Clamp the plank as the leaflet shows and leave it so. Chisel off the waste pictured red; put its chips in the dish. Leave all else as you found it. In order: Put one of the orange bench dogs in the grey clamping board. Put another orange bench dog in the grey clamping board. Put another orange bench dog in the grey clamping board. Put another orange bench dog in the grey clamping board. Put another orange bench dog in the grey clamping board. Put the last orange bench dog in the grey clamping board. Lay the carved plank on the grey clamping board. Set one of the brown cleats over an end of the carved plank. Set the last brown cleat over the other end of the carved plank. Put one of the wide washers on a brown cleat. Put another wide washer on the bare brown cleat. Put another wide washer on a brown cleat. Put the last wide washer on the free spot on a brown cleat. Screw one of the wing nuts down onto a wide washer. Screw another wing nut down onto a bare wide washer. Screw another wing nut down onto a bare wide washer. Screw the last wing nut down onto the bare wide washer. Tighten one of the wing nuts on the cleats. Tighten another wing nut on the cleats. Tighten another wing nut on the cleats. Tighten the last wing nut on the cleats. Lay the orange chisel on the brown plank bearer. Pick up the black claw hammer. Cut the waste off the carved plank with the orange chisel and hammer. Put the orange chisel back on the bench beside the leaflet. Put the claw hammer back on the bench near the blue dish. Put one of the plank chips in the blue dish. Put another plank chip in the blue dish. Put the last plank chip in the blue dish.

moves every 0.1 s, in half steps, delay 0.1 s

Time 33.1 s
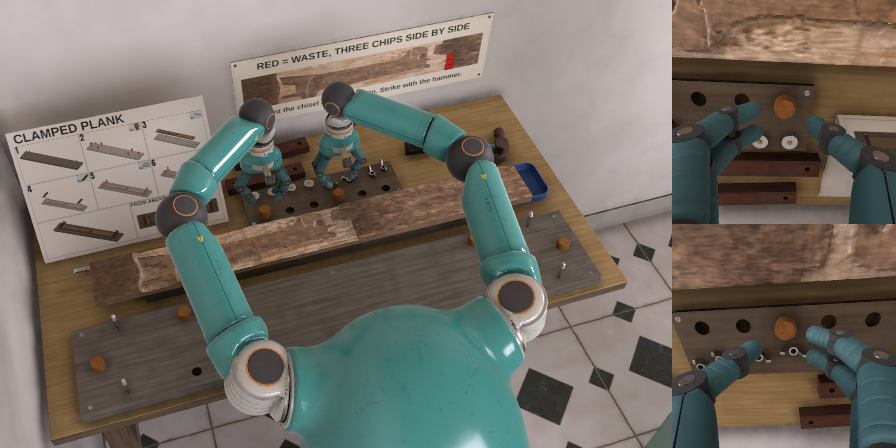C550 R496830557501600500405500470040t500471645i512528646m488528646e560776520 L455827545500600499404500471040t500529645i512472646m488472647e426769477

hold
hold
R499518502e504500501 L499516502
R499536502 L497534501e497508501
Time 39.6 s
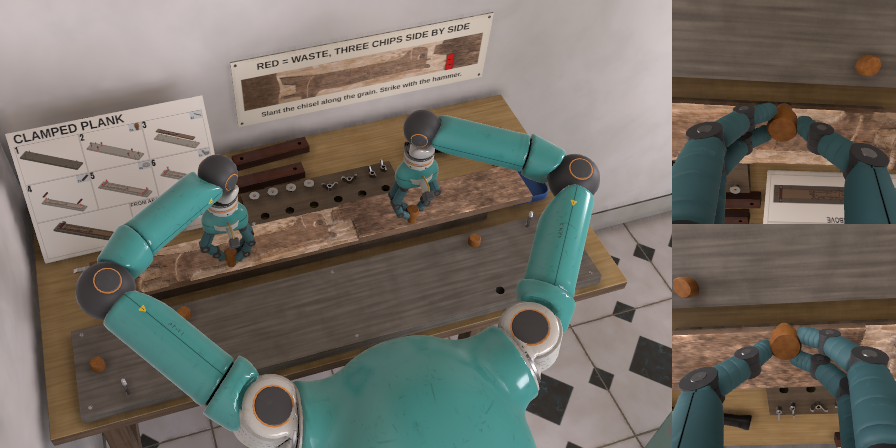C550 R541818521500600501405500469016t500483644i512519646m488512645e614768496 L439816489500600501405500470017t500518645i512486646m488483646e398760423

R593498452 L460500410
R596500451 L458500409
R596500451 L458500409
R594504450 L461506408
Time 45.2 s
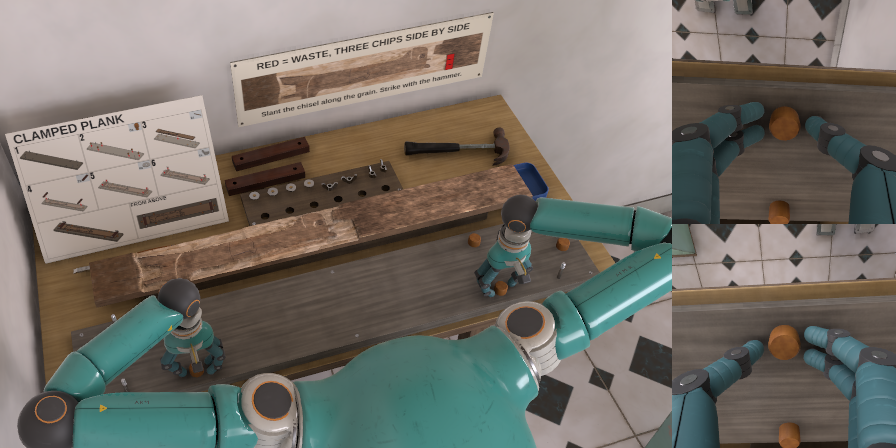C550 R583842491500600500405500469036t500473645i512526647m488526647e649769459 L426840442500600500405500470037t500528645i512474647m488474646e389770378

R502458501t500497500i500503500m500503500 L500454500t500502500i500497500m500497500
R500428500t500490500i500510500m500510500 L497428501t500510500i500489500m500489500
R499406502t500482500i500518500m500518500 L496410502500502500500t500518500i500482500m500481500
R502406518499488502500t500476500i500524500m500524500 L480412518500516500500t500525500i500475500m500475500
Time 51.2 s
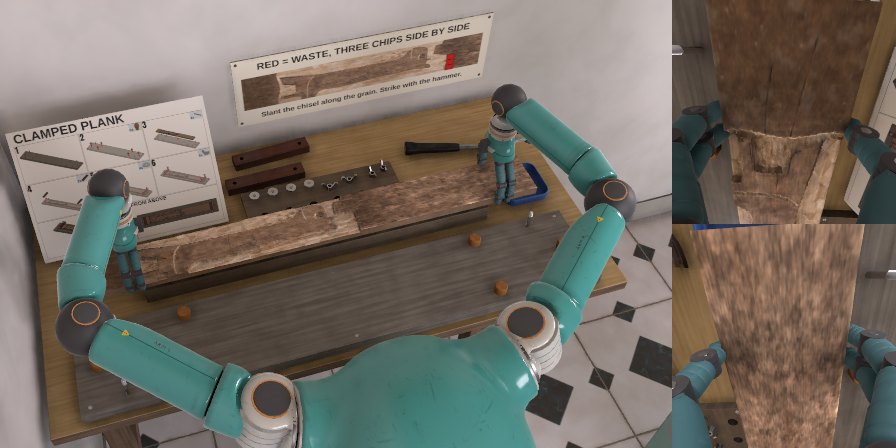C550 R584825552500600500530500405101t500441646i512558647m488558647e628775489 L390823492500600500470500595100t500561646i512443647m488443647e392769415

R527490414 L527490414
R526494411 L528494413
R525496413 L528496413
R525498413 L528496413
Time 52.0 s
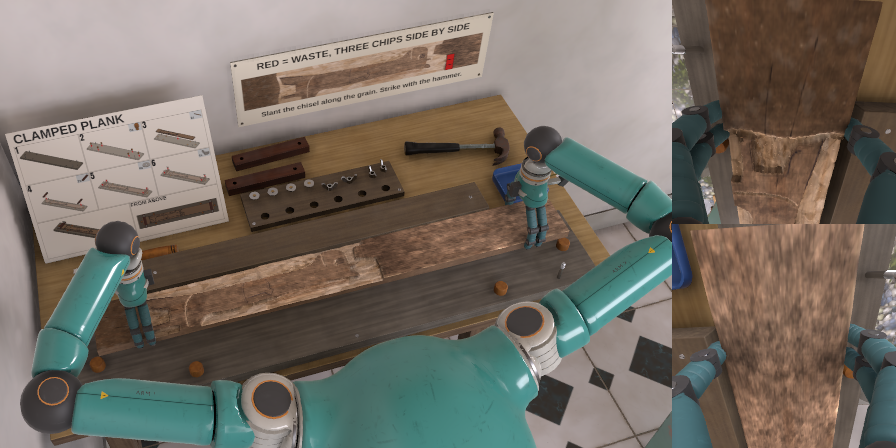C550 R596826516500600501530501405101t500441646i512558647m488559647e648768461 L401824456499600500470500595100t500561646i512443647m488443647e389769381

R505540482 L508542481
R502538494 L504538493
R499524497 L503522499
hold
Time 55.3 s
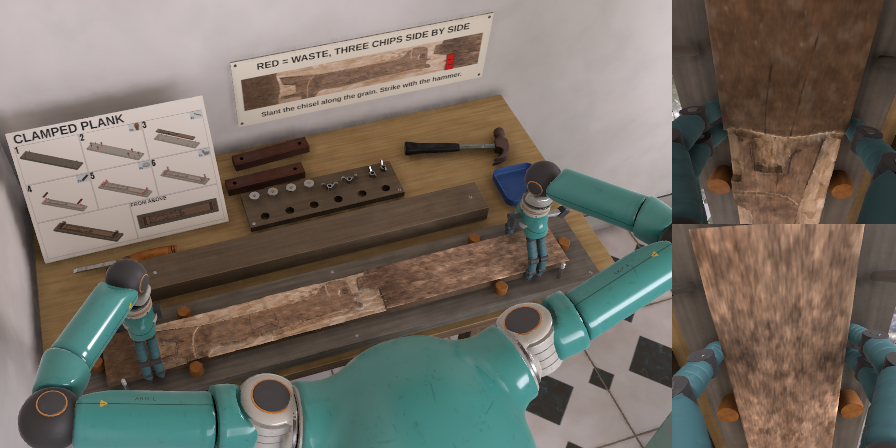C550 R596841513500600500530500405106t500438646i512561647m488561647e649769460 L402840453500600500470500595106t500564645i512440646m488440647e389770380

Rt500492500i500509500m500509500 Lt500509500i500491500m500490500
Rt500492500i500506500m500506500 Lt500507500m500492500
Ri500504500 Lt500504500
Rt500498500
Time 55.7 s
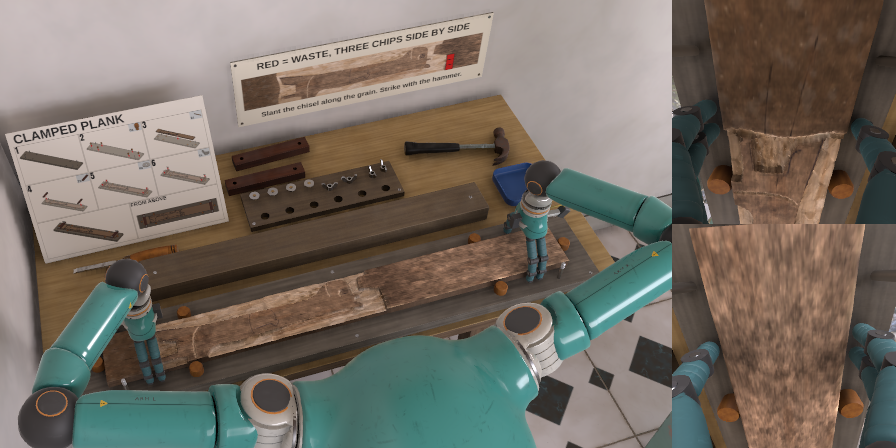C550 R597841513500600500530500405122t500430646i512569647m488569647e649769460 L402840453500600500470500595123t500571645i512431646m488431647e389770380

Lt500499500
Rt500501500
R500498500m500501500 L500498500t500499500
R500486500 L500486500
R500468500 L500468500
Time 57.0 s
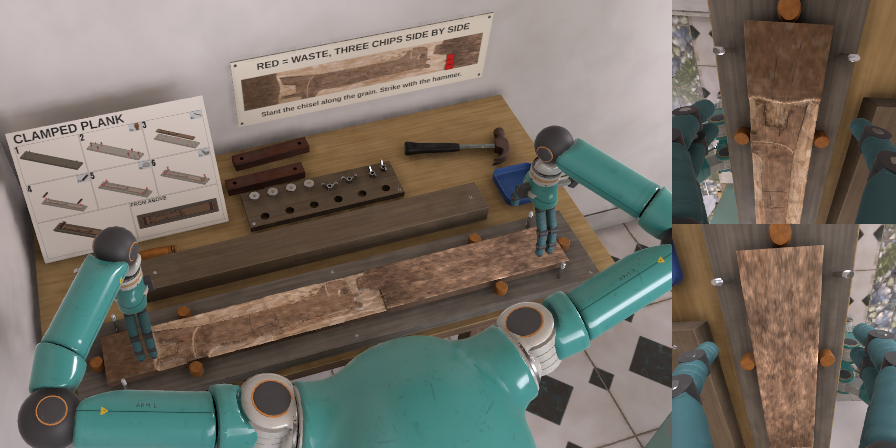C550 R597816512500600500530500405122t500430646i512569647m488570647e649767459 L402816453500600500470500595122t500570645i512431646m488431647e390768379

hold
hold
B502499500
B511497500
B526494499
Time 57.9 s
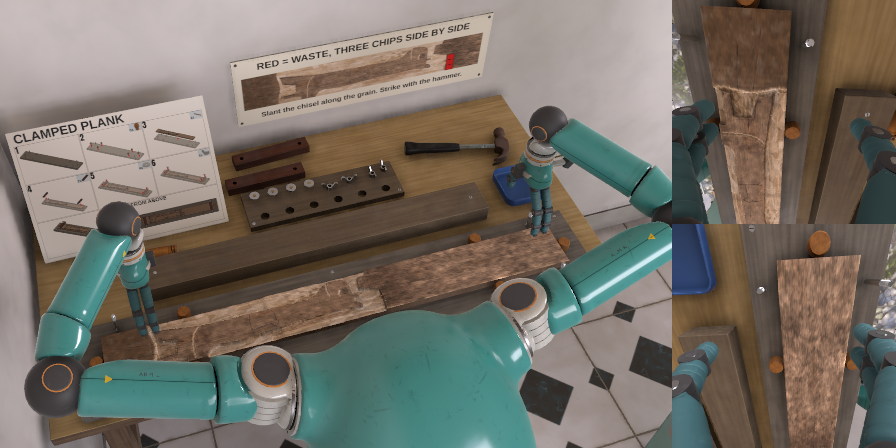C550 R596817532500600500530500404122t500430646i512569647m488570647e648767481 L401816472500600500470500595122t500570645i512431646m488431647e388768402

R498498499 B550487499
B541490499
B528493499
B512497500
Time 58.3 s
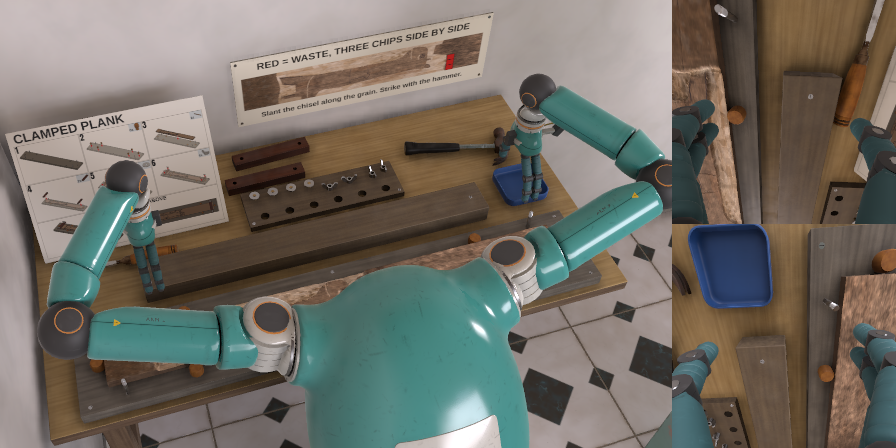C550 R595817553500600500529500404122t500430646i512569647m488570647e647767500 L400817494500600500471500596122t500570645i512431646m488431647e387768422

hold
hold
hold
hold
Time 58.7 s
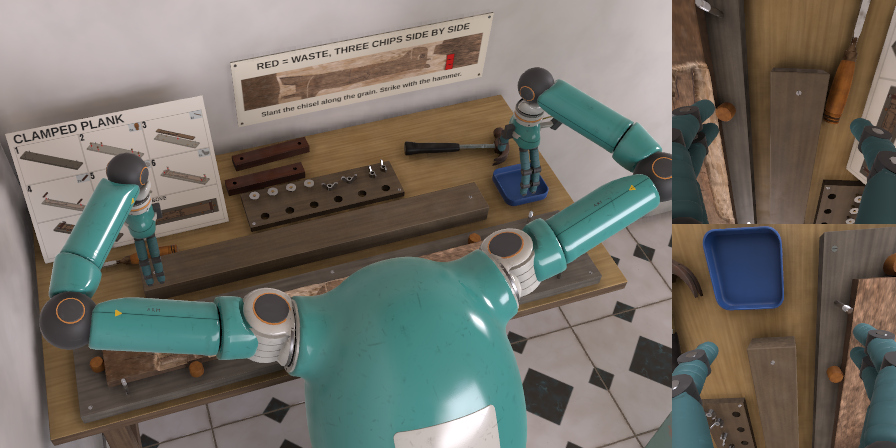C550 R595816553500600500529500404122t500430646i512569647m488570647e647767500 L400816494500600500470500596122t500570645i512431646m488431647e387768421

hold
hold
R494500498500506500500t500502500i500498500m500498500 L515500513500518500500t500497500i500503500m500502500
R489500498499514502500t500510500i500490500m500490500 L532500527500538500500t500489500i500512500m500511500
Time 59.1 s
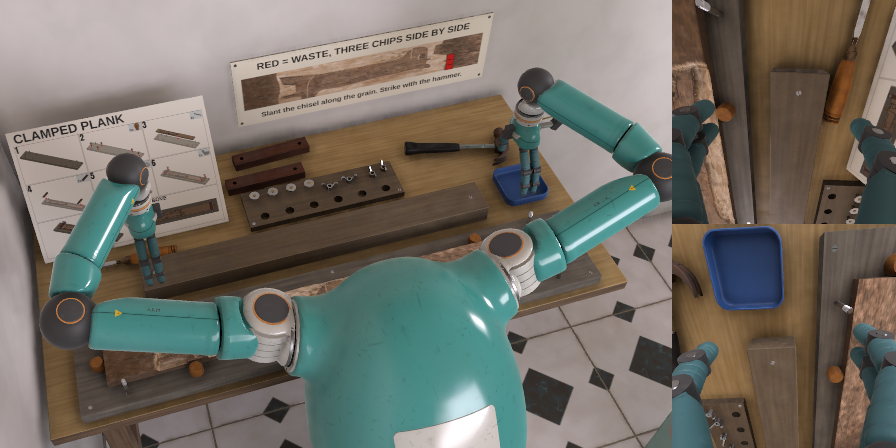C550 R595816554500600500529500404122t500430646i512569647m488570647e646767500 L400816495500600500472500596121t500570645i512431646m488431647e387768423

R485500497499520504500t500511500i500489500m500489500 L550500541500556500500t500488500i500512500m500512500
R482500498499524504500t500509499i500489499m500489499 L560500548500568500500t500490500i500512500m500511500
R478500497499528504500t500506499i500490499m500489499 L565500554498574499500t500494500i500512500m500511500
R473500496499532504500t500504500i500489500m500489500 L567500555498576499500t500496500i500512500m500512500
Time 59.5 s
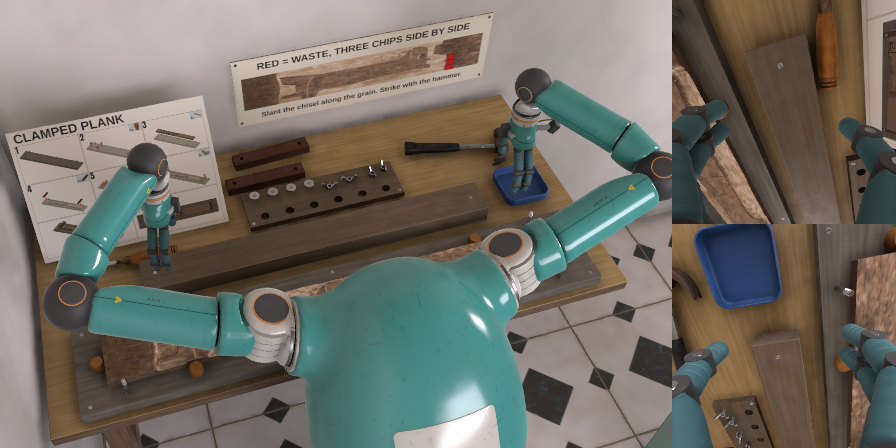C550 R591816553498600500513500401098t500442646i512556647m488557647e646768502 L411816504500600500516500599096t500557646i512445646m488444647e387769437

R472500495499536504500t500505500i500488500m500488500 L567502555501578498500t500495500i500512500m500511500
R471500493501536506500t500507500i500487500m500487500 L565500554501576498500t500494500i500512500m500512500e514494575
R471500493501536506500t500508500i500488500m500488500 L567500555501576498500t500492500i500512500m500512500e519494578
R472500495501538506500t500509500i500488500m500488500 L568500556500576500500t500491500i500511500m500512500
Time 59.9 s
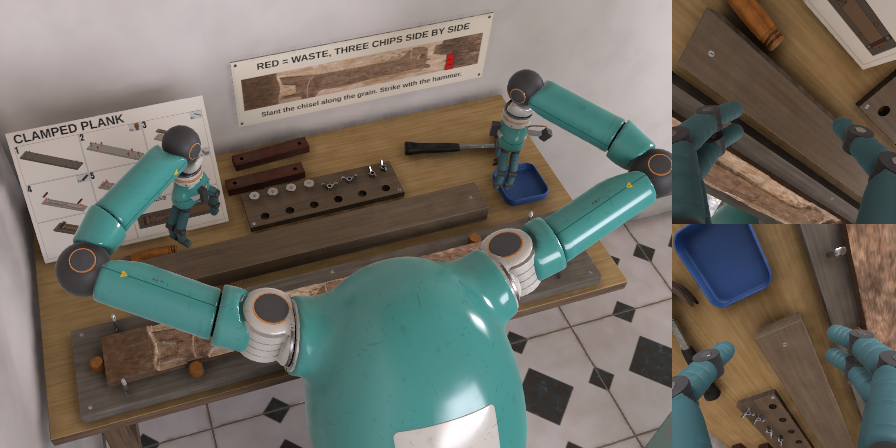C550 R585816552494600501487501401077t500448646i512542646m488542646e645768503 L426816516500600500567500574075t500551646i512459646m488458647e389768454

R471500497501538506500t500509500i500495500m500495500 L567502555500578500500t500491500i500505500m500505500
R470500494501538506500t500509500i500495500m500495500 L565500554501576498500t500491500i500505500m500505500
R471500493504536505500t500509500i500496500m500496500 L565500554501576498500t500490500
R470500494504536505500t500501500i500499500m500499500 L564500555500578500500t500498500m500503500
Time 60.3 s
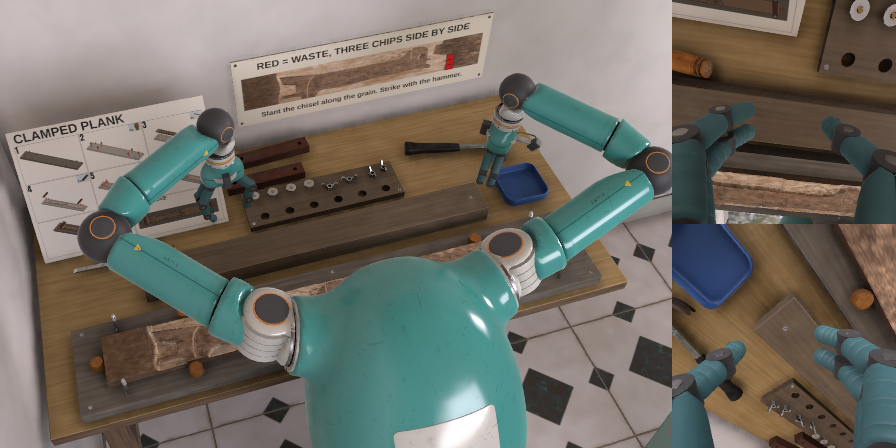C550 R579816551491600504459500409058t500459646i512534647m488534647e644768505 L441816528500600500597500525056t500540646i512467647m488466647e396770472

R472500495504538505500t500508499i500492499m500492499 L556500560500576500500t500488498i500511498m500512498e545502569
R472500495502538504500t500503500i500499500m500498500 L547500566501576498500t500497500i500501500m500501500
R471500493502536504500t500505500m500499500 L534500571501576498500t500487497i500508498m500508498
R470500494504536505500t500506499i500497499m500497499 L523502576500578500500t500500501i500495501m500496501
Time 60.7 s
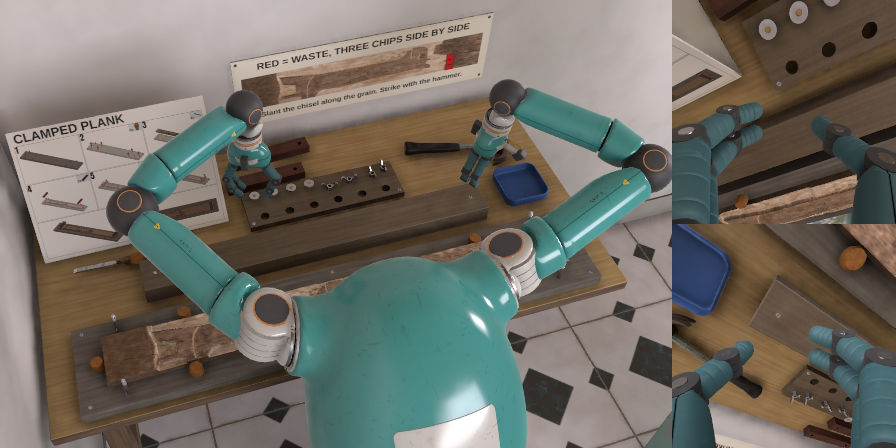C550 R572816549490599509436501423048t500465645i512530646m488529646e643769509 L452816542500600500595500468042t500532645i512473646m488473646e406772487

R470500494504538505500t500516497i500489498m500489498 L513502581500578500500
R470500494505538503500t500501500i500501500m500501500 L509504583501578498500t500504501m500495501
R472500495505534503500 L507512579503576499500
R475498495503532502500 L505522574502572501500
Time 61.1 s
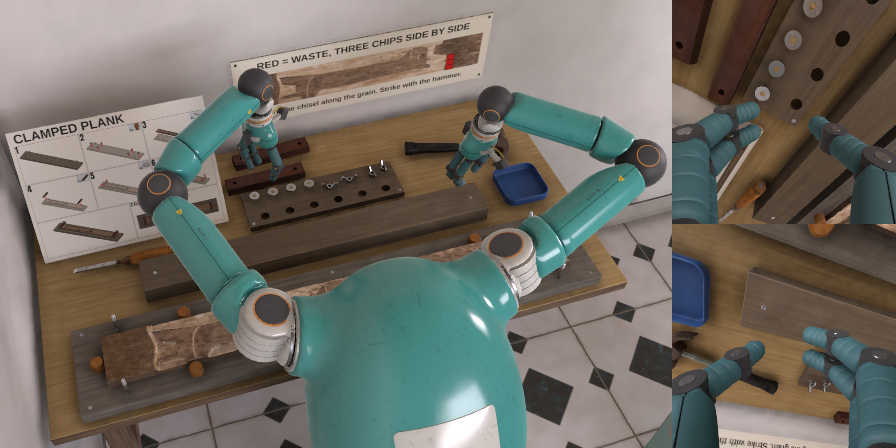C550 R566816548491598515417501444036t500473644i512526646m488526646e640770513 L455817559501600499562499422045t500532646i512470647m488470647e418775498

R477500494503528502500 L507542572502550501500
R481500497503522502500 L506556567502524501500
R487500498502518501500e489496512 L502556550
R491500496502512501500 L503544531
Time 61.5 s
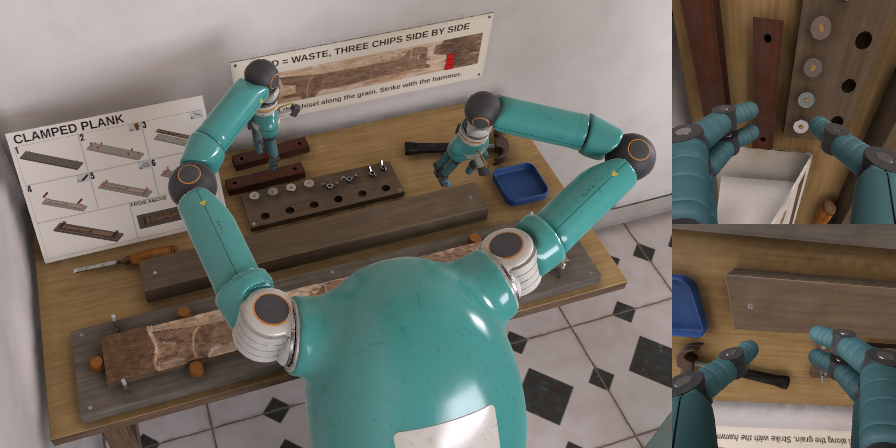C550 R561816547493598519408501461045t500468645i512531646m488530646e637770518 L456826574500600499535499406046t500532645i512469647m488469647e430780506

R495500497502506501500 L503522514
R498500499500502500500 L499508504
hold
hold
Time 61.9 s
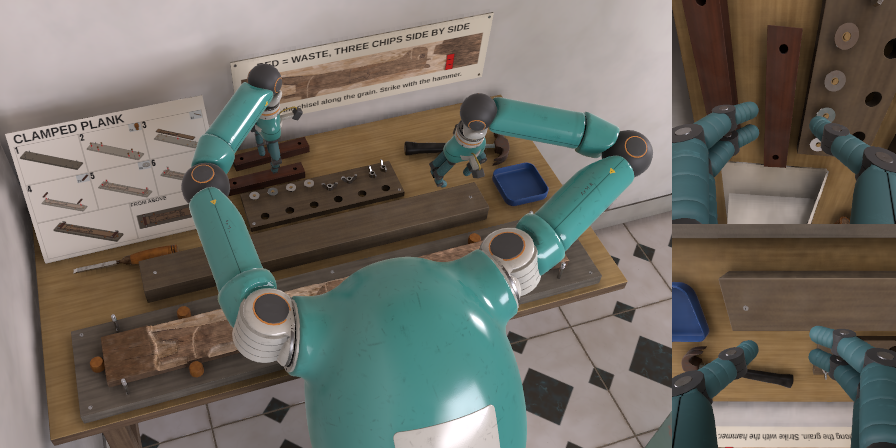C550 R561816547494598520406501465046t500468645i512531646m488530646e636770518 L457831577500600500535500406046t500532645i512469647m488469647e431782507

hold
L497522501500504500500
L493546503
L493556503498504499500
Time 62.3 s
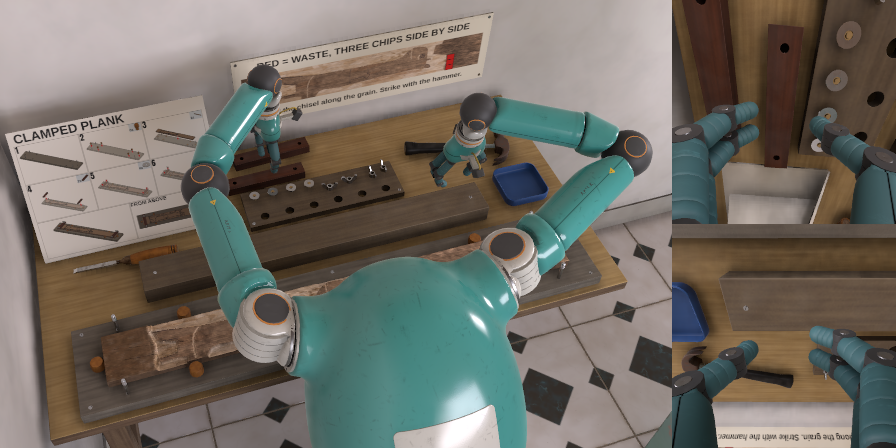C550 R561816547494598520406501465046t500468645i512531646m488530646e636770518 L456834577500600500534500406046t500532645i512469647m488469647e431784507

L496550502
L500546500
L500538500
L500522500
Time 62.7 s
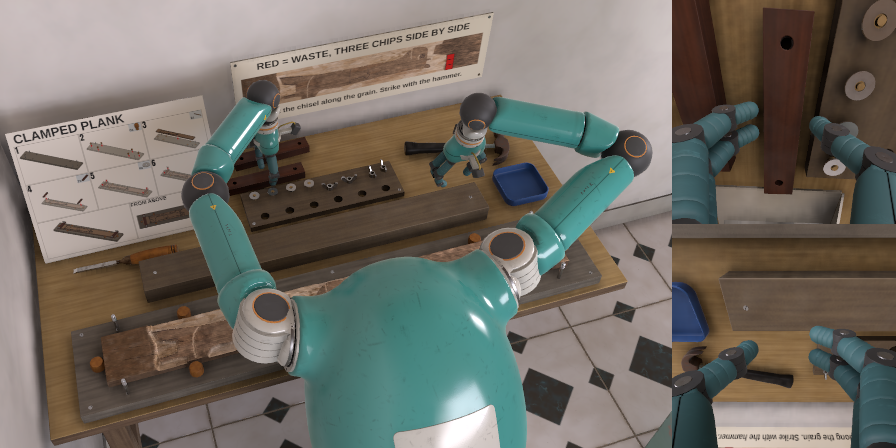C550 R561816547494598520406501465046t500468645i512531646m488530646e636770518 L455844577500600499533499405045t500532645i512469647m488469647e431788507

Lt500496501i500505500m500505500
L499522502502500501500
Li500505500m500505500
Lt500497501i500505500m500505500
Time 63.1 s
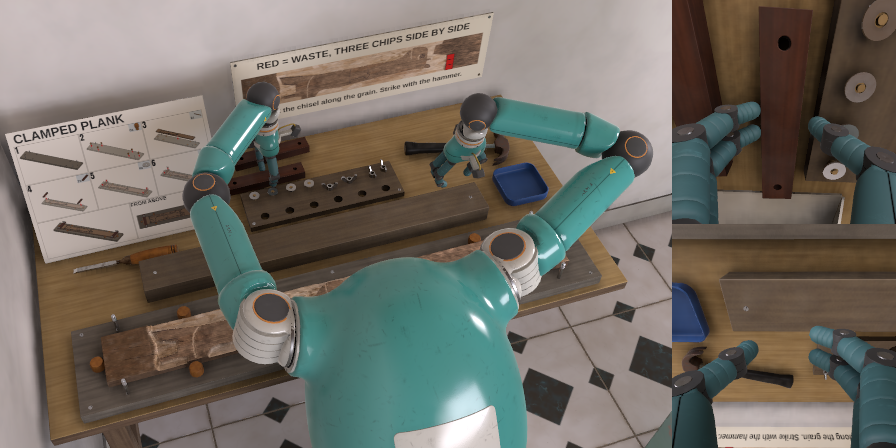C550 R561816547494598520406501465046t500468645i512531646m488530646e636770518 L455844577501600499532499405040t500530645i512473647m488473647e431789507

Lt500496501i500505500m500505500
Li500505500m500506500
Li500505500m500506500
Li500505500m500506500
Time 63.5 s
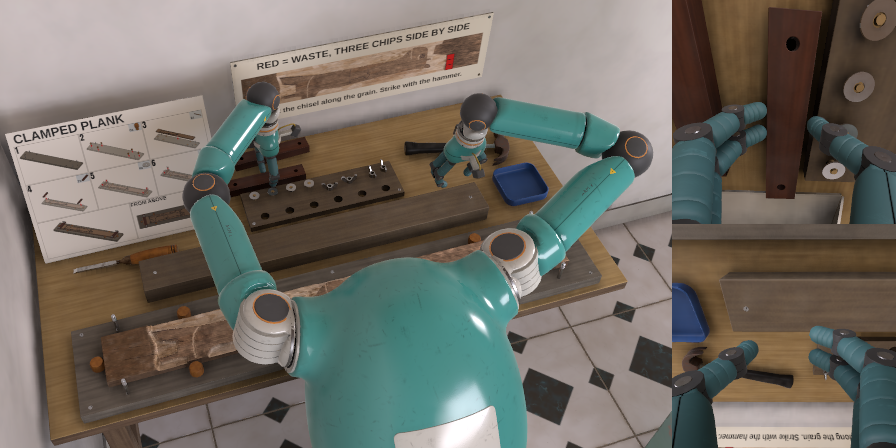C550 R561816547494598520406501465046t500468645i512531646m488530646e636770518 L455844577501600498532498405034t500530645i512478647m488478647e431789507

Lt500499501i500505500m500501500
Lt500500501i500501499m500502499
Lt500488497i500509496m500510496
Lt500477493i500517493m500519493
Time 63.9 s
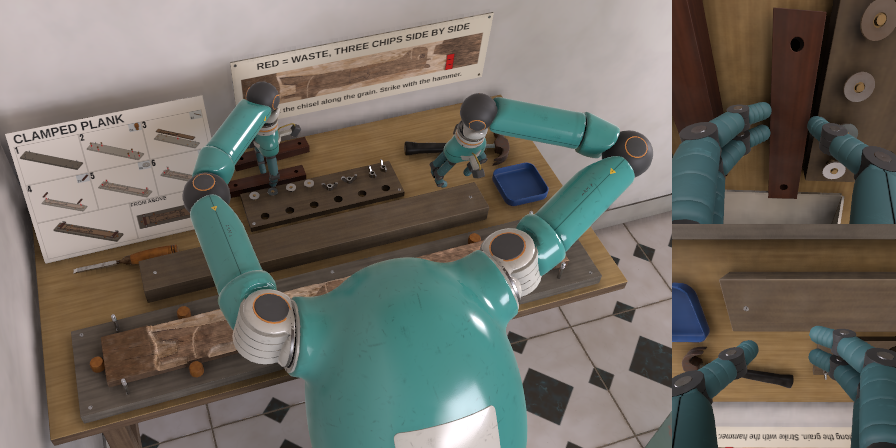C550 R561816547494598520406501465046t500468645i512531646m488530646e636770518 L455844577501600498532498405032t500530645i512481646m488481647e431789507

Lt500468488i500523491m500524490
Lt500469488i500521491
L498510503i500520492m500521491
L498488503t500475492i500517494m500518493
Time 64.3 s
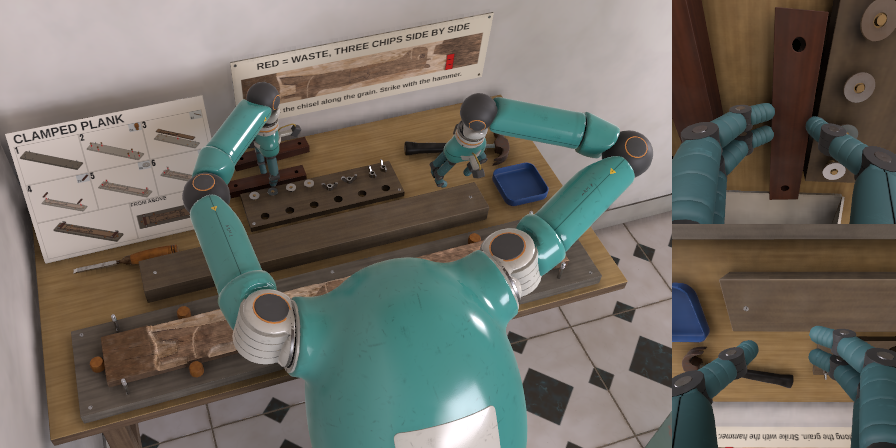C550 R561816547494598520406501465046t500468645i512531646m488530646e636770518 L455844577501600499532499405021t500524643i512486645m488485645e431788507

L498458503t500481494i500514495m500515494
L499420504t500479493
L502402497t500477491i500514495m500516494
L504398491
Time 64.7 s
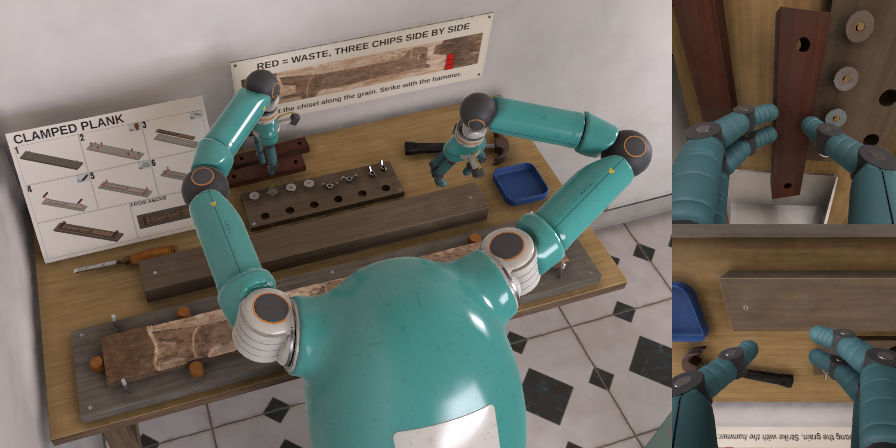C550 R561816547494598520406501465046t500468645i512531646m488530646e636770518 L455830577500600500532500405021t500524644i512487645m488487645e432781507

L509416470t500475490i500516494m500517493
L520444439t500474489m500518492e456464472
L526472416t500473488i500517493
L528490405
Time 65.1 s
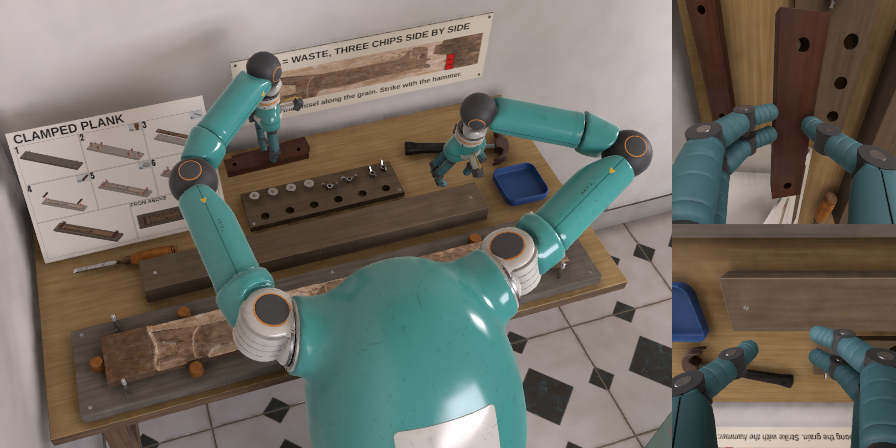C550 R561816547494598520406501465046t500468645i512531646m488530646e636770518 L459816566500600501532501405020t500524644i512487645m488487645e423773501

L529500404t500472487i500518492m500520491
L529500408
L526500423
L520500441
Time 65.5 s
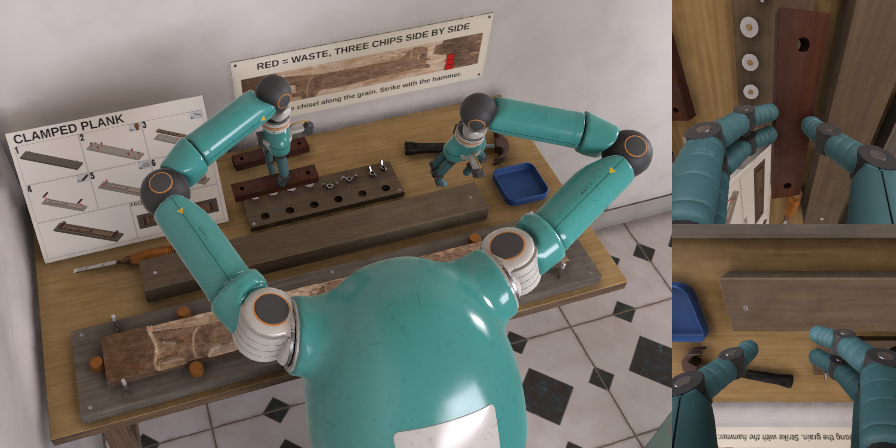C550 R561816547494598520406501465046t500468645i512531646m488530646e636770518 L465816546500600501532501405020t500524644i512487645m488487645e413773494

L512500465
L505502486
hold
L500500500
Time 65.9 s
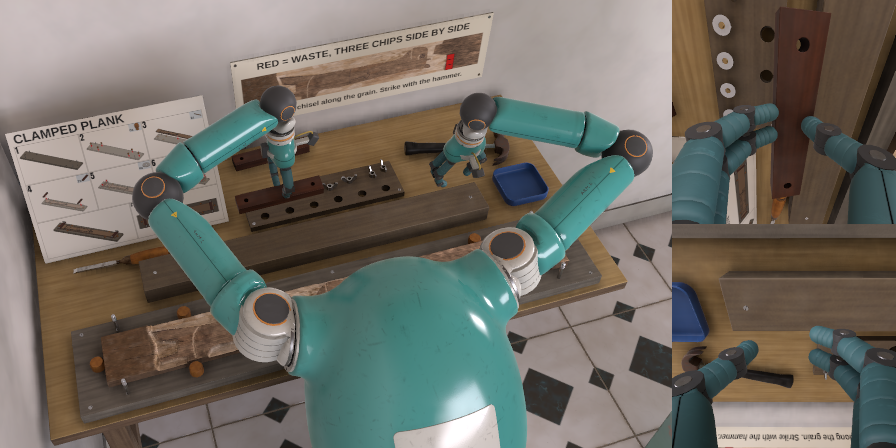C550 R561816547494598520406501465046t500468645i512531646m488530646e636770518 L466816542500600500532500405020t500524644i512487645m488487645e412773493

hold
B500501504
Lt500471487i500518493m500519492 B500503516
B501506533
B503509549
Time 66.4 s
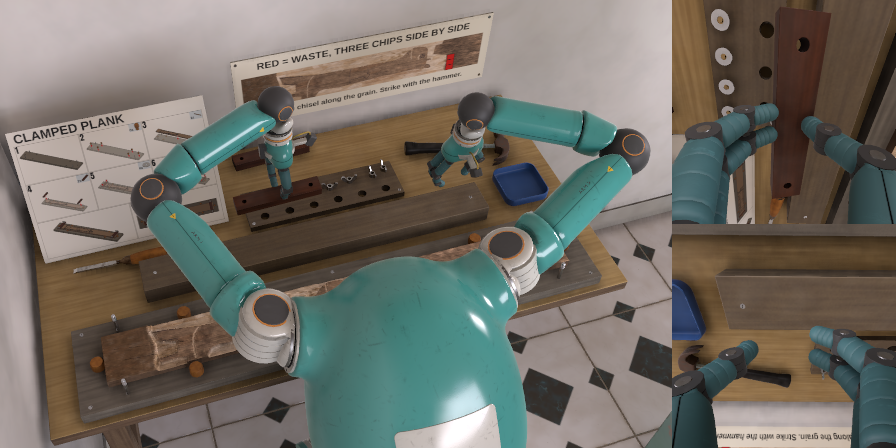C550 R556816548493598520408501462046t500468645i512531646m488530646e630770523 L462816540500600500535500406020t500524644i512487645m488487645e408773487

R497500501 B503511560
B503512566
B503512567
B503511561
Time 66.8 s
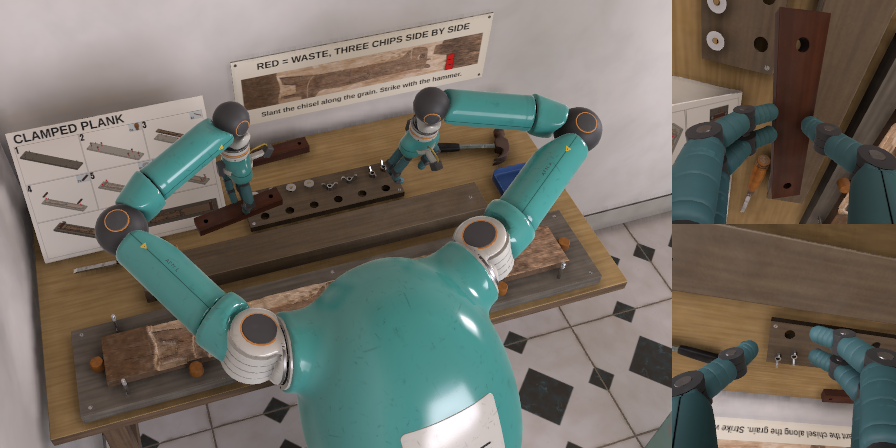C550 R529816551490598518416501446046t500468645i512531646m488530646e605770540 L438816525500600500552500414020t500524644i512487645m488487645e393773463

B503510551
B502507536
B501503519
hold
